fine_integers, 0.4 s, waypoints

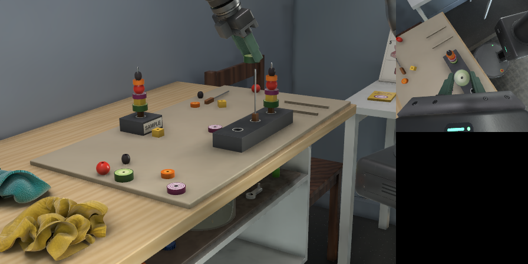R 461 156 216, -9 -48 -87, -98 18 0, 38. Base. Camera -524 1080 461, 75 -58 -31, -62 -79 -3
46119,15564,21578,17367,-20791,4565,3781,0,0,0

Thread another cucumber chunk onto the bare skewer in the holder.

45942,14687,20578,17440,-20661,4636,3687,2,-26,0
